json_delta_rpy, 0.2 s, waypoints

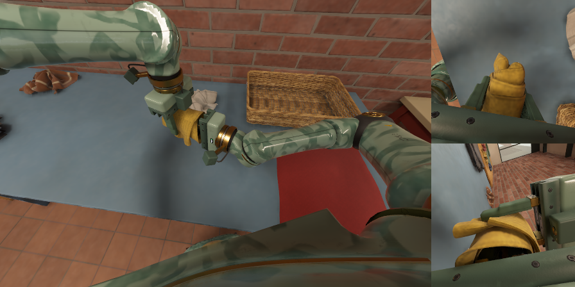R 458 -1 208, 67 75 0, 3 -2 100, 13. L 461 6 194, -1 0 -100, 74 -68 -1, 46. Base. Head -15 55. Camera 162 -19 499, 55 -15 -82, -26 -97 0

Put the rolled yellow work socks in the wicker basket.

{"right": {"position": {"x": -0.1, "y": 0.0, "z": 0.5}, "rotation": {"roll": 0.1, "pitch": 0.1, "yaw": 0.0}}, "left": {"position": {"x": 10.8, "y": 9.5, "z": 0.0}, "rotation": {"roll": 0.0, "pitch": -0.2, "yaw": -0.2}, "grip": 0.38}, "base": {"forward": -0.1, "left": -0.3, "turn_left": 0.0}}
